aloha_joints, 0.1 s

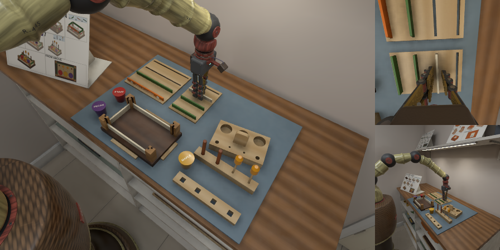R joints -17 49 23 57 0 51 -97, 749 225 37, 0 0 -100, 91 41 0, 20. Torso joints 312. Base. Camera 358 -326 695, 32 52 -79, 87 -49 3
[-0.303, 0.852, 0.395, 0.987, -0.002, 0.897, -1.690, 0.15, 0.312, 0.000, 0.000, 0.000]

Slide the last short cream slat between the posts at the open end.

[-0.303, 0.852, 0.395, 0.987, -0.002, 0.897, -1.690, 0.00, 0.312, 0.000, 0.000, 0.000]
